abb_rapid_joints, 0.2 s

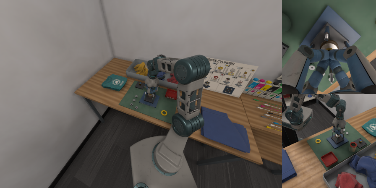R joints 46 -60 17 107 0 56 -128, 534 -31 126, 0 0 -100, -78 62 0, 1, tips 0 -10 156, 10 0 157, 0 10 156, -10 0 156. Torso joints 584. Base. Camera 17 149 732, 64 -12 -76, -18 -98 0
MoveAbsJ [45.9,-59.5,16.9,106.6,-0.4,56.5,-127.8], vmax, fine, tool0;
g_MoveTo 1.3;
Set_thumb [0.0,-10.2,155.6];
Set_index [10.2,0.0,156.5];
Set_middle [0.0,10.0,156.4];
Set_ring [-10.2,0.0,156.4];
Set_torso [584.1];
Set_base [0.0,0.0,0.0];

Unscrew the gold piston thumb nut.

MoveAbsJ [47.1,-61.0,17.4,105.9,-0.3,56.7,-102.0], vmax, fine, tool0;
g_MoveTo 0.0;
Set_thumb [0.0,-12.2,157.6];
Set_index [12.2,0.0,157.6];
Set_middle [0.0,12.1,157.5];
Set_ring [-12.2,0.0,157.4];
Set_torso [585.1];
Set_base [-0.1,0.0,0.0];
